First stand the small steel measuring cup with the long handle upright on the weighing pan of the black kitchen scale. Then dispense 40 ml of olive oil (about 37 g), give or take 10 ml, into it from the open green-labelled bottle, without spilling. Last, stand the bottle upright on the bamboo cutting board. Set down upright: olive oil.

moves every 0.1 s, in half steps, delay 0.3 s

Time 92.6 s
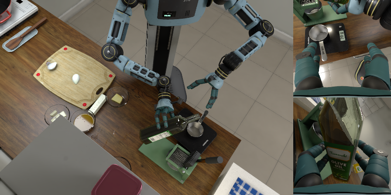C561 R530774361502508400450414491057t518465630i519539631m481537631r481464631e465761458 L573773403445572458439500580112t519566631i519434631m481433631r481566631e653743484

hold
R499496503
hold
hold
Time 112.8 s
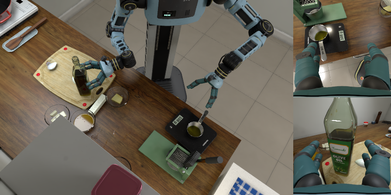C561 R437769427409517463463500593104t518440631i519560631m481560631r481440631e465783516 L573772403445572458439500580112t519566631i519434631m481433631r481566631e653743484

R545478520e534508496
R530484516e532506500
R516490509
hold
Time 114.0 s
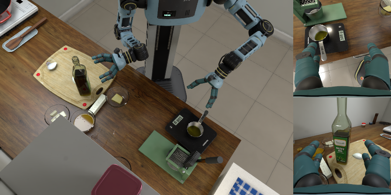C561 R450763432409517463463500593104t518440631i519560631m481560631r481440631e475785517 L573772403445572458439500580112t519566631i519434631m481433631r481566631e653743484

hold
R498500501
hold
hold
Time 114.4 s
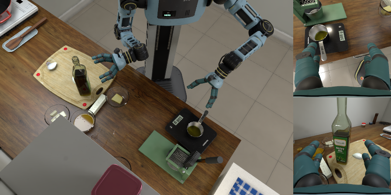C561 R450763432409517463463500593104t518440631i519560631m481560631r481440631e475785517 L573772403445572458439500580112t519566631i519434631m481433631r481566631e653743484

hold
hold
hold
hold
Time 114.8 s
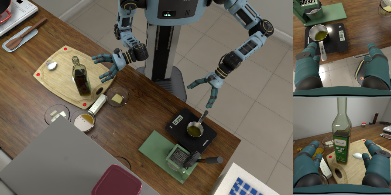C561 R450763432409517463463500593104t518440631i519560631m481560631r481440631e474785517 L573772403445572458439500580112t519566631i519434631m481433631r481566631e653743484

hold
hold
hold
hold
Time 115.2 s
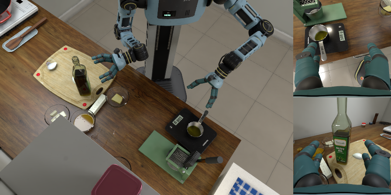C561 R450763432409517463463500593104t518440631i519560631m481560631r481440631e474785517 L573772403445572458439500580112t519566631i519434631m481433631r481566631e653743484

hold
hold
hold
hold
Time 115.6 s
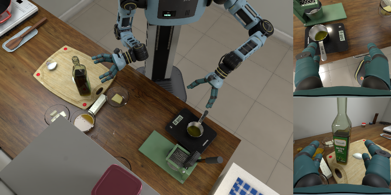C561 R450763432409517463463500593104t518440631i519560631m481560631r481440631e474785517 L573772403445572458439500580112t519566631i519434631m481433631r481566631e653743484

done
